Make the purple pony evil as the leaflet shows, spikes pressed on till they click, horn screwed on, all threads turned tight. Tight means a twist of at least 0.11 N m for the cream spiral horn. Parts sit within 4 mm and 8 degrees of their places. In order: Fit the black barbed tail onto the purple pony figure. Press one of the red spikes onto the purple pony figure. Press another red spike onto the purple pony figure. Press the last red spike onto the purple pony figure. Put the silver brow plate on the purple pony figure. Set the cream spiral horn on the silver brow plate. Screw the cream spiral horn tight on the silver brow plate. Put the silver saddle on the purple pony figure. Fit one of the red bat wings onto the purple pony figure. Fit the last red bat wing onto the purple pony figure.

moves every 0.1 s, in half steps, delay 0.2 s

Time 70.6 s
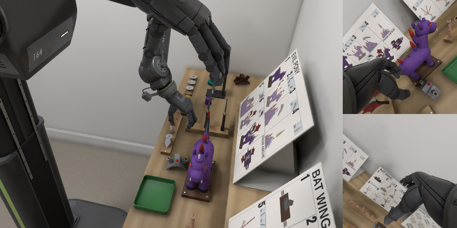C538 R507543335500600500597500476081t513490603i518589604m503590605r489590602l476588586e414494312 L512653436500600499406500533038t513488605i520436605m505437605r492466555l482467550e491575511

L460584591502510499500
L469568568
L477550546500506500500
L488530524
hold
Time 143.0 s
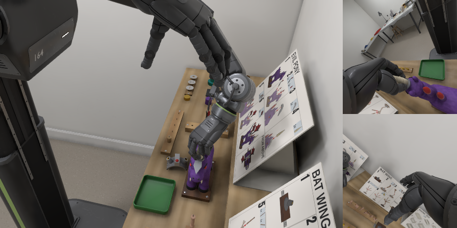C538 R507544335500600500597500476081t513490603i518589604m503590605r489590602l476588586e413494312 L524637388500600500585500552010t512473605i520450605m505451605r491464547l482465543e506557451

L498498507t498502500i500499500m500497500
Lt499502500i500498500m500498500
Lt500504500i500495500m500495500r500500501l500500501
Lt502502500i500495500l501502502
Lr500501505l501502503
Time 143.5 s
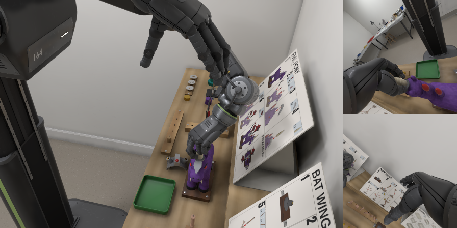C538 R507543336500600500597500476081t513490603i518589604m503590605r489590602l476588586e414494312 L524637389500600500590500543016t510477605i520449605m505447605r491465547l482465543e504561447

Li500498500m500499500r500501504l500501503
L497496503500496500500t501499500
L497496505500482500500m500501500r500500502l500500501
L497498503500462500500l500500501
L497500503500428500500r500500502e521484577
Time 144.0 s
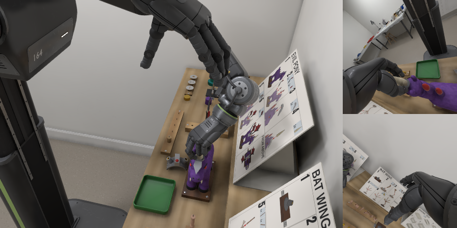C538 R507544335500600500597500476081t513490603i518589604m503590605r489590602l476588586e414494312 L524637389500600500590500544022t512478605i520444605m505443606r491466552l482467547e504561447

L497500503499398498500l500500501
L499496502498376499500r500500502l501500501
L497494503498366499500l501500501
L494494500496364501500l501500501
L494496500496370501500r500500501l500500501
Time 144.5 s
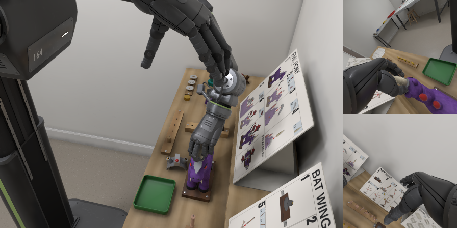C538 R507544335500600500597500476081t513490603i518589604m503590605r489590602l476588586e414494312 L524638388501600502560498580021t512478605i520444605m505444606r491466554l482467548e508556460

L496496501496400501500l500500501
L499496502496432499500l500500501
L501496504498458499500e492468471
L502498506499470498500
L502500508502474499500e498496494
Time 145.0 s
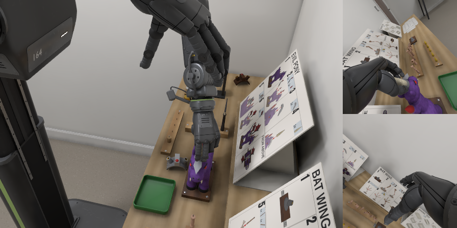C538 R507544335500600500597500476081t513490603i518589604m503590605r489590602l476588586e414494312 L523637388500600500487500599021t512478605i520444605m505444606r492466556l482467550e508538458

L500500506502474499500
L497500505500474500500
L497498503500474500500
L499498502500476500500
L499498502500476500500
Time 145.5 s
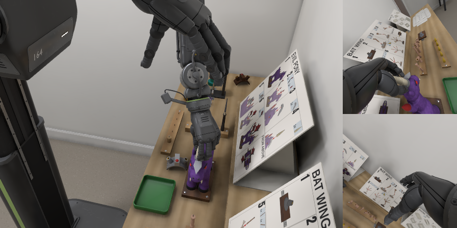C538 R507543335500600500597500476081t513490603i518589604m503590605r489590602l476588586e414494312 L524637388500600500466500594021t512478605i520444605m505444606r492466556l482467550e507535457

L498500501500466500500e502512501
L498498499498434501500e508536521
L498500499498402501500e512574536
L499500502500380500500e509610535
L498500507502368501500e501628518
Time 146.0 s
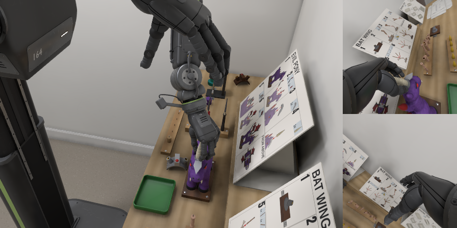C538 R507544335500600500597500476081t513490603i518589604m503590605r489590602l476588586e414493312 L524637388500600499442501581021t512478605i520444605m505444606r492466556l482467550e507537457

L498500509502364501500t501500499
L498500507502362501500e483568436
L497500505502362499500e476516395
L498498501501364498500t500495500i500504500m500504500e467472370
L498496501501364498500t500496500i500505500m500506500e455448357
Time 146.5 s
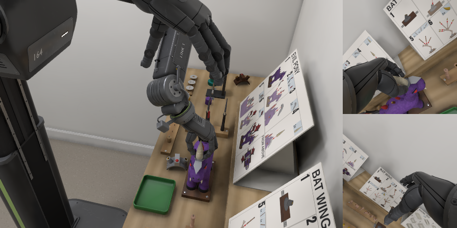C538 R507543335500600500597500476081t513490603i518589604m503590605r489590602l476588586e414494312 L524637388499600500400499506021t513478604i520444605m505444606r492466556l482467550e507556458

L500494500501366496500t500496500i500505500e444448362
L501494502501376496500t500496500i500504500m500506500e440462375
L502492499501398496500t500499500i499502499m500501499e445482403
L501492498499434496500t501492498i499505498m500503498r500500499l500500499e460490434
Lt503485495i499507497m500506496r500500497l500500498e478500464
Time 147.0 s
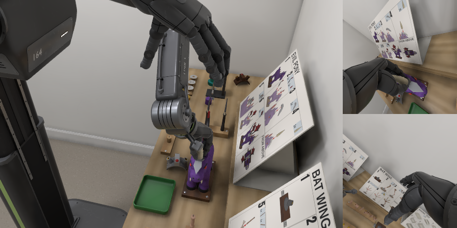C538 R507544335500600500597500476081t513490603i518589604m503590605r489590602l476588586e414493312 L524638389499600500432500427012t512474605i520448606m505451606r492466556l482467550e500550433

Lt504482493i499508497m500508496l501500498
L502496499499502498500t504484494l501500498
L502494501500518500500t505484494i498509497m499509496r500500498l501499498e506498509
L502494501500540500500r500500498e516494523
Re504498499 L502496501500570500500r500500498l500500498e532496549
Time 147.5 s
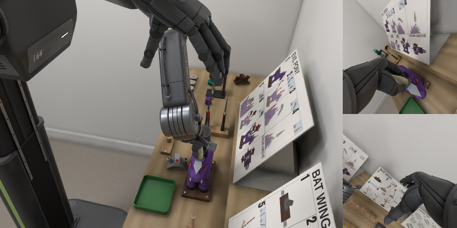C538 R507543335500600500597500476081t513490603i518589604m503590605r489590602l476588586e414494313 L524638388500600500448500414010t511472604i521449605m506450605r492466553l482467547e495548426

L502496499498596499500e543502575
L500496500498614499500t504483494m500507497r500500498l500500498e549508599
Re504500499 L499496498498620499500e547514605
L499496498498622499500
L497496497498620501500t501483494i498510497m500505498r500499498l500499499e534512603
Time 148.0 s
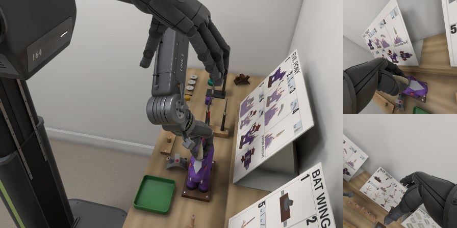C538 R507543335500600500597500476081t513490603i518589604m503590605r489590602l476588586e414493312 L524638389500600501416500445010t514473604i520449605m505452604r492466550l482466545e501548436

L497496497498614501500e528522611
L495496497498598501500t499488497i499507498m500503499r500500499e521532602
L497496497498566499500t499498499i500502499m500501499r500501501l500501500e511534580
Lt498502500i500500499m500499500
Lt497502500i500499500m501498500
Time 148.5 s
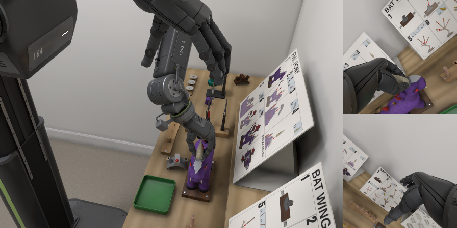C538 R507543336500600500597500476081t513490603i518589604m503590605r489590602l476588586e414493312 L524638389500600501403500526009t517472604i520448606m504453605r492466548l482465543e507551456

Lt498502500i500498500m501497500
L495498497t499502500i500497500m501497500
Lt499504500m500495500
Lt499502500
hold
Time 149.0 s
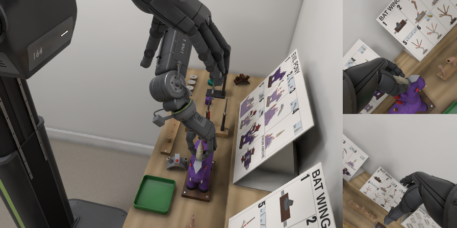C538 R507543335500600500597500476081t513490603i518589604m503590605r489590602l476588586e414493312 L524637388501600500407501536016t516476604i520445605m505449605r492467549l482466544e508554462

hold
L497500505500484500500m500501500e498520501
L499500504500466500500
L499500502500436500500m500499500r500500501l501500501
L499500502500410500500e486514433
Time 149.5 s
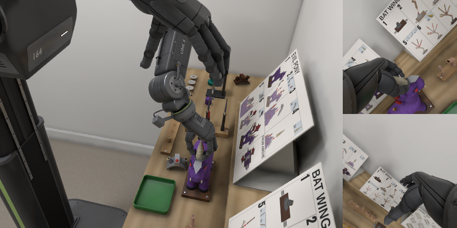C538 R507544335500600500597500476081t513490603i518589604m503590605r489590602l476588586e414493312 L524637388500600500405500532020t515478604i520444605m505447605r492467549l482466544e508554461

L498500501500392500500e480490404
L498498501500384500500t499500500m500498500r500500503l500500503e473462377
L500496500502382499500l500501503e462448367
L501496502501382498500t498500500r500500503e452450368
L501494504501386498500r500499503l500501502e446458384
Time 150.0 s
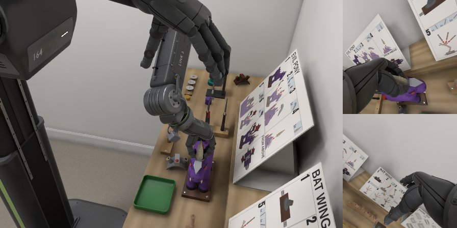C538 R507544335500600500597500476081t513490603i518589604m503590605r489590602l476588586e414494312 L524638388499600500404499471020t514478604i520444605m505445605r492467551l482467546e505556449

L501492502501398498500m501499501r500500502e446476401
L501492502499428498500e461490432
L500494500r500500501l500500501e475494459
Le490500486
Lt500497500i500502500m500504500l500499501
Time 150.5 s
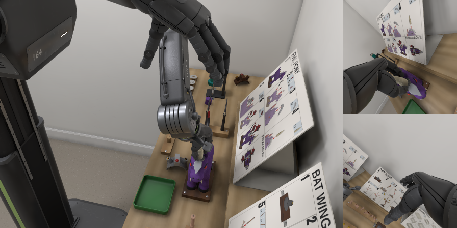C538 R507544335500600500597500476081t513490603i518589604m503590605r489590602l476588586e414493312 L524638388500600500443500418021t513478604i520444605m506443606r492467555l482468549e497549428

Lt500495500i500505500m500506500
Lt500495500m500506500
Lt500495500i500505500m500506499
Lt500501500i500505500m500501499
Lt500494498i500503499m499504498
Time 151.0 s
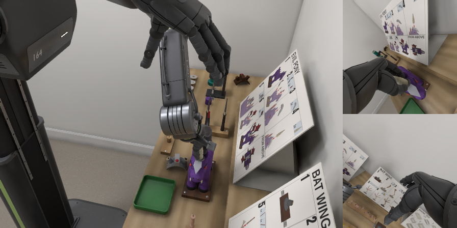C538 R507543335500600500597500476081t513490603i518589604m503590605r489590602l476588586e414494312 L524637388500600500446500416014t513475605i520448605m506448606r492466555l482467550e496548427

Lt501484494i499507497m499508496r500500498l500500499
Lt502479493i498508497m499510496l501500498
L499498502500502500500i498508497r500500497
L497498503500514500500t503482494l501500498
L497498505500530500500r500500498l500500498e512494520
L497498505500542500500t503481493i498509496m500510495r500500498l500500498e517496526
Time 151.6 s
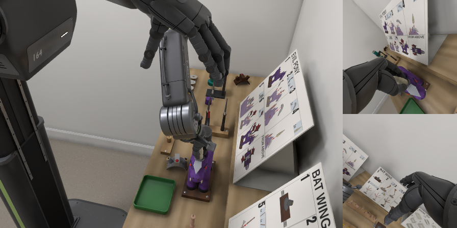C538 R507544335500600500597500476081t513490603i518589604m503590605r489590602l476588586e414494312 L524637388500600500446500416010t512473604i520450605m505450605r492466554l482467548e496549427

L497498503500548500500t502479491i498510496m500511495r500500498l500500498e521502532
L499498502500550500500t502476489i498512495m500512494r500500498e522504536
Re502500501 L499498502500552500500t501475489r500500498l500499498e523504539
L499498502498552501500t499479491i498511495m500510495r500500498e523504539
L500498500498552501500t498477490i498513495m500511495l500499498e520506544
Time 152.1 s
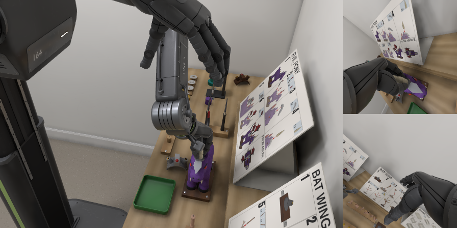C538 R507544335500600500597500476081t513490603i518589604m503590605r489590602l476588586e414494312 L524637388500600500429500429009t515472604i519450605m505451605r492466551l482467546e499548431

L500498500498552501500t497476490r499499499e521506548
Re504496499 L499498498500548500500t496476490l500499499e520510544
L499498498499536498500t495476490
hold
Lt494476489r500499499
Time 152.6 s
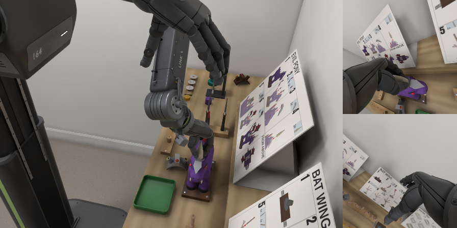C538 R507543336500600500597500476081t513490603i518589604m503590605r489590602l476588586e414493312 L524637389500600500408500461009t518472604i520449605m505452605r492466548l482465543e503548440

L499498498498504501500
Lt493476489r500499499
hold
hold
L499498498498516501500t491476489r500499500e506508513
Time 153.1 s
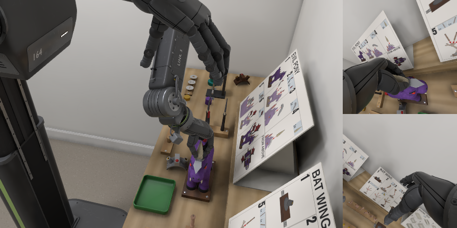C538 R507543336500600500597500476081t513490603i518589604m503590605r489590602l476588586e414494312 L524637389500600501405500470009t518472604i520449605m505452605r491465547l482465543e504549442

L499498498498528501500e510510530
L499498498498528501500
hold
hold
L497498497500504500500t490476489m500509495
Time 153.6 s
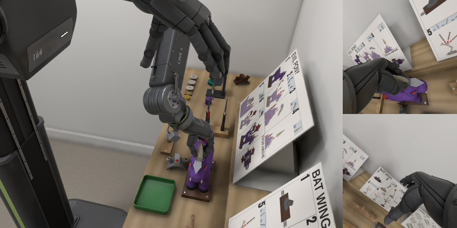C538 R507543335500600500597500476081t513490603i518589604m503590605r489590602l476588586e414494312 L524637389500600500403500478009t517472604i520449605m505452605r492464547l482465543e505550446

hold
hold
hold
L499498498498516501500
L499498498498532501500t491477489
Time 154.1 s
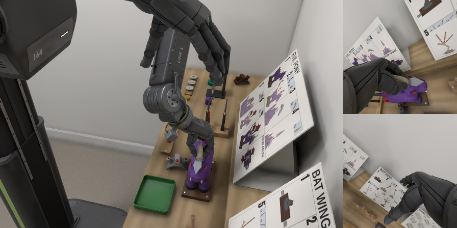C538 R507543335500600500597500476081t513490603i518589604m503590605r489590602l476588586e414494312 L524637389500600501401500483009t515472604i520449605m505451605r492464547l482465543e505550446

L498498499498546501500e510498537
Re504500501 L498498499498548501500e511506542
L498498499498536501500
Lt498478490i497516494m499511495
Lt512486495i498513495m498511495
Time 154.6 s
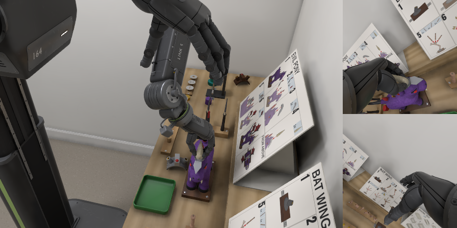C538 R507543336500600500597500476081t513490603i518589604m503590605r489590602l476588586e414493312 L524637389500600501400500502008t509470603i520449605m505451605r492464547l482465543e506549451

L491498496500504500500
hold
L491498496t512488495i497513495m501512493
Lt512491497i497511496m502511494
Lt509502501i498504498m502504497r500501503l500500501
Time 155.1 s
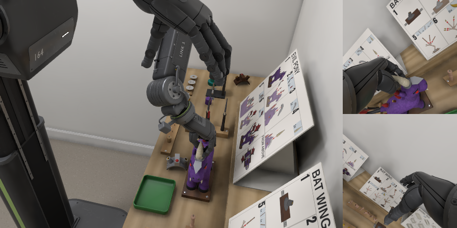C538 R507544336500600500597500476081t513490603i518589604m503590605r489590602l476588586e414494312 L525637389500600500401500511000t502458599i520452605m503454605r492464547l482465543e507550453

Lt506514505i500495500m503494500r500503505l500501504
Lt506518505i500493500m501490500r500501504l501502504
Lt508520505i500492500l500501503
Lt512516503i500495500r500500502
Lt507507501i500498500l500500501
